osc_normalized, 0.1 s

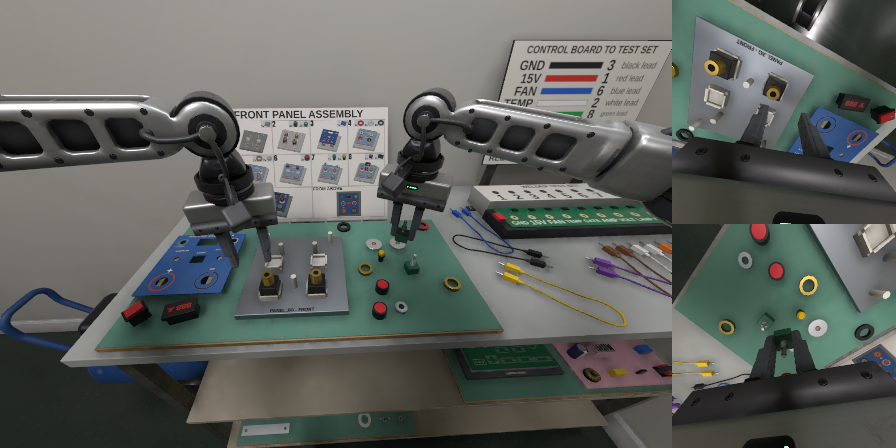R 463 -151 102, 0 0 -100, 48 88 0, 23. L 402 128 106, 0 0 -100, -21 98 0, 42. Base. Camera 127 -4 377, 80 -3 -60, -4 -100 0

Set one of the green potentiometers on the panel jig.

[-0.017, 0.147, 0.002, -0.003, 0.000, 0.114, 0.74, 0.069, 0.114, 0.005, -0.001, 0.001, 0.243, 0.23, 0.000, 0.000, 0.000]
